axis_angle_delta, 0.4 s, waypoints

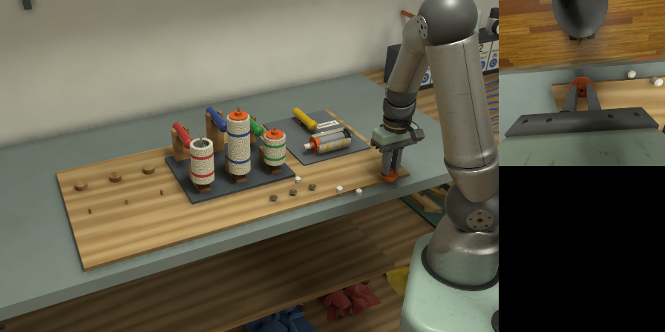R 234 -260 42, 0 1 -100, 70 71 0, 17. Base. Camera 144 995 825, 30 -79 -54, -94 -35 -1

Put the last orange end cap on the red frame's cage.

position: 1.0 0.9 2.8; rotation: -0.50 -0.38 -0.78 0.8; gripper: 1.0
base: 0.0 0.0 0.0
